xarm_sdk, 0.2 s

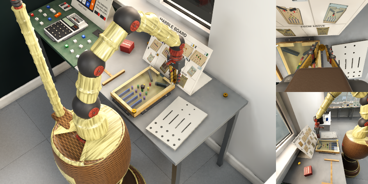R 588 -54 97, 0 -1 -100, -7 -100 1, 23. Camera -386 -840 1499, 42 48 -77, 71 -70 -5
arm.set_servo_cartesian([588.0, -54.0, 97.1, 179.4, -0.2, -3.9])
arm.set_gripper_position(147)

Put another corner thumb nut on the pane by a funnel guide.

arm.set_servo_cartesian([589.9, -34.5, 92.5, 180.1, -0.3, -3.9])
arm.set_gripper_position(6)
